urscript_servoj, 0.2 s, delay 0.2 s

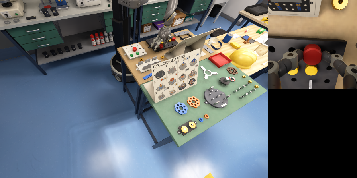R joints -20 57 -40 115 56 42 40, 519 -113 879, 0 0 -100, -45 -89 0, 37, tips 0 -31 175, 30 100 175, 0 29 178, -30 99 175. Torso joints 892. Base. Camera 853 -1098 1588, -29 45 -84, 81 59 4
servoj([-0.3549, 0.9910, -0.6990, 1.9991, 0.9758, 0.7298, 0.6944])
rq_move(193)
set_thumb([0.000, -0.031, 0.175])
set_index([0.030, 0.100, 0.175])
set_middle([0.000, 0.029, 0.178])
set_ring([-0.030, 0.099, 0.175])
set_torso([0.892])
set_base([0.000, 0.000, 0.0000])

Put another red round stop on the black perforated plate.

servoj([-0.3542, 0.9887, -0.6956, 2.0015, 0.9779, 0.7257, 0.6948])
rq_move(195)
set_thumb([0.000, -0.032, 0.175])
set_index([0.030, 0.099, 0.175])
set_middle([0.000, 0.030, 0.178])
set_base([0.000, 0.000, 0.0004])
